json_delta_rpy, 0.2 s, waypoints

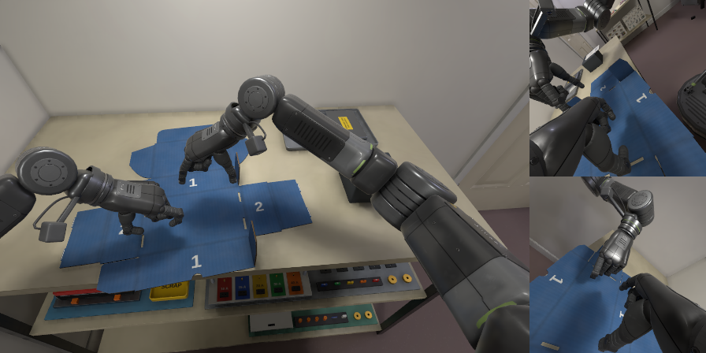R 520 12 104, 2 8 -100, 10 99 8, 65, tips 15 -8 124, 15 101 125, 6 44 75, -10 40 66, -22 39 59. L 454 128 45, 1 -4 -100, -4 100 -4, 33, tips 16 -14 111, 15 -79 111, 6 -44 74, -10 -40 67, -21 -39 59. Base. Head -13 42. Camera 120 -18 525, 66 -16 -73, -22 -98 2

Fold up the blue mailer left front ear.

{"right": {"position": {"x": -27.3, "y": 3.6, "z": -8.0}, "rotation": {"roll": -3.2, "pitch": 0.9, "yaw": 3.4}, "grip": 0.75, "thumb": {"thumb_x": 0.5, "thumb_y": -3.6, "thumb_z": -0.6}, "index": {"index_x": 0.3, "index_y": 4.8, "index_z": -1.0}, "middle": {"middle_x": 0.0, "middle_y": 0.0, "middle_z": 0.1}, "ring": {"ring_x": 0.0, "ring_y": 0.1, "ring_z": 0.3}, "little": {"little_x": 0.4, "little_y": -0.1, "little_z": 0.4}}, "left": {"position": {"x": -19.3, "y": 29.0, "z": 1.4}, "rotation": {"roll": -2.1, "pitch": 0.1, "yaw": 2.0}, "grip": 0.15, "thumb": {"thumb_x": 0.4, "thumb_y": -9.0, "thumb_z": -1.7}, "index": {"index_x": 1.4, "index_y": 8.0, "index_z": -3.3}, "middle": {"middle_x": 0.0, "middle_y": 0.0, "middle_z": -1.6}, "ring": {"ring_x": 0.0, "ring_y": 0.0, "ring_z": -2.0}, "little": {"little_x": 0.1, "little_y": 0.0, "little_z": -1.1}}, "base": {"forward": -0.1, "left": 0.0, "turn_left": 0.0}}
